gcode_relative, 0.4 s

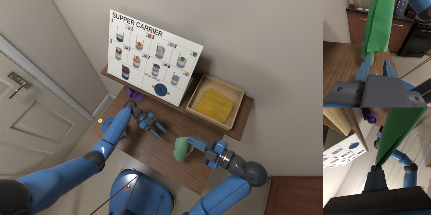R 467 -106 425, 14 91 -38, -79 -13 -60, 2. L 484 35 195, -16 -94 -29, -99 17 1, 36. Base. Camera 293 -51 1037, 36 17 -92, 47 -88 2

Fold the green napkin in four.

T1 G91 G1 X-11.3 Y6.3 Z-1.6 A2.2 B-0.4 C4.3 S3.0
T2 G91 G1 X3.3 Y-2.0 Z-7.4 A-0.7 B0.1 C-5.4 S38.6
